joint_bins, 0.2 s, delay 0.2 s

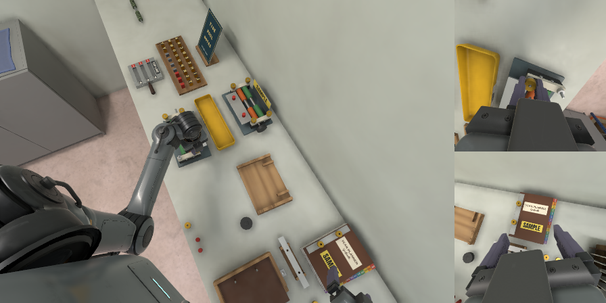R joints -34 -7 24 135 -43 -61 24, 330 -300 202, 57 0 -82, 0 -100 0, 94. L joints -4 -5 29 99 -45 -94 -89, 366 350 77, 0 0 -100, -97 25 0, 23. Torso joints 595. Base. Head 42 69. Camera 202 37 902, 27 24 -93, 66 -75 0

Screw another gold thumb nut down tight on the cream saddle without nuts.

128 128 128 128 128 128 128 255 128 128 128 128 128 128 128 102 128 128 128 128 128 128
